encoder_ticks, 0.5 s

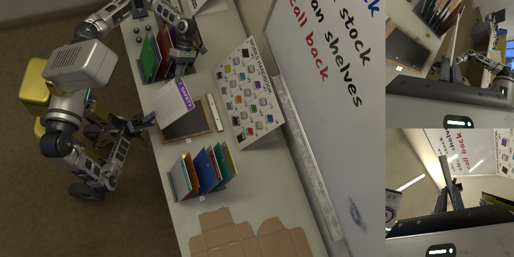R joints 30 14 -99 81 -114 -90 47, 346 41 179, 59 29 75, 59 48 -65, 14. L joints 74 61 -60 104 126 -72 3, 427 144 330, -1 -80 -60, -60 -48 64, 4. Torso joints 397. Base. Camera 501 -643 1916, 1 35 -94, 99 15 6
2393,2204,923,2973,747,1020,2587,14,2887,2741,1361,3233,3483,1232,2082,4,397,0,0,2048

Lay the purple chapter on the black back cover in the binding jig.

2393,2204,924,2973,747,1020,2587,0,2887,2741,1361,3232,3483,1232,2082,15,397,0,0,2048
